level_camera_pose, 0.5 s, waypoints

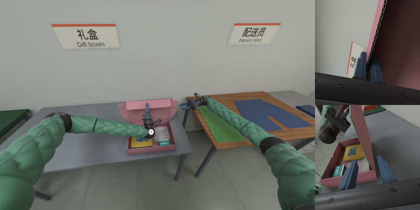R 217 592 711, -96 26 -12, -12 0 99, 41. L -81 507 634, -10 -54 84, -6 84 53, 7. Base. Camera 818, 0 62 78, 100 0 0
R554648428404526488488500599041 L480627409490446584494584553007 B500500500

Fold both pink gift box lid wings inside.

L480627408490447584494585553027
